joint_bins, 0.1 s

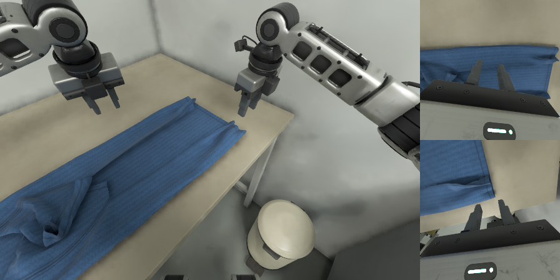R joints 71 24 -60 84 69 -102 7, 521 -104 544, 9 10 -99, 70 -71 0, 37. L joints 83 51 -73 108 71 -101 85, 479 254 585, 26 16 -95, 53 -85 0, 34. Torso joints 354. Base. Head 0 48. Camera 119 0 859, 67 0 -74, 0 -100 0

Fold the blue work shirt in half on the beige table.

129 123 127 124 127 129 125 86 128 128 128 128 128 128 129 79 128 128 128 125 128 128
